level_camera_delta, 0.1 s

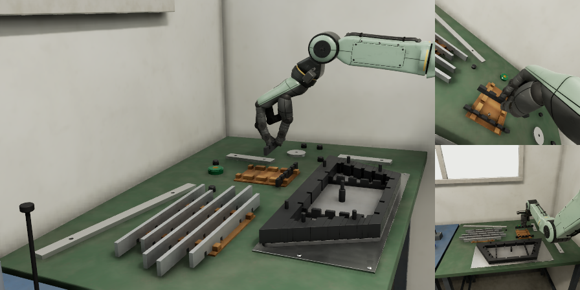R 135 312 1251, 0 100 1, -90 0 44, 2, tips 19 45 149, 32 65 151, 8 66 150, -14 50 69. Base. Camera 417, -1 25 97, 100 4 0

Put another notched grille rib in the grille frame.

R499494500500500500498t502518493i497489496m499491496r500501499 B500500500
